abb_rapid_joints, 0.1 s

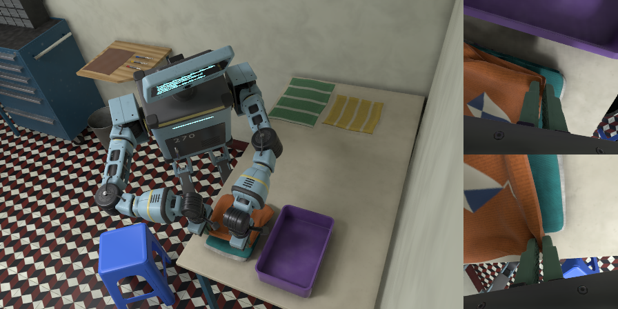R joints 101 26 -82 94 -94 90 -161, 482 -74 871, -13 11 -99, 74 -65 -17, 7. L joints 115 1 -106 48 -78 88 95, 594 52 869, -14 11 -98, 74 -65 -18, 6. Torso joints 415. Base. Camera 1368 -62 2118, -70 11 -70, 28 95 -13
T_ROB_R: MoveAbsJ [100.8,25.6,-82.0,94.3,-94.1,89.6,-161.2], vmax, fine, tool0;
T_ROB_R: g_MoveTo 6.9;
T_ROB_L: MoveAbsJ [115.2,0.7,-106.4,48.1,-77.5,87.6,95.1], vmax, fine, tool0;
T_ROB_L: g_MoveTo 6.4;
Set_torso [414.8];
Set_base [0.0,0.0,0.0];

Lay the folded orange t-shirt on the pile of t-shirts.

T_ROB_R: MoveAbsJ [100.0,26.0,-82.4,92.4,-94.8,88.7,-163.5], vmax, fine, tool0;
T_ROB_R: g_MoveTo 5.8;
T_ROB_L: MoveAbsJ [113.4,-2.8,-106.7,41.0,-77.9,87.5,91.9], vmax, fine, tool0;
T_ROB_L: g_MoveTo 5.4;
Set_base [-0.1,0.1,0.0];
